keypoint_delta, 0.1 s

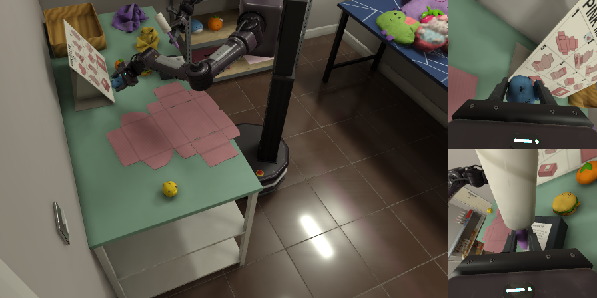R -230 1058 1701, -31 45 -84, -58 61 54, 20. L -469 1088 1366, -72 68 12, -39 -55 74, 59. Base. Camera 2015, 3 75 66, 100 -4 0

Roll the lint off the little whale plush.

R500502500488512510512487489 L532486533504496510509506536 B500500500
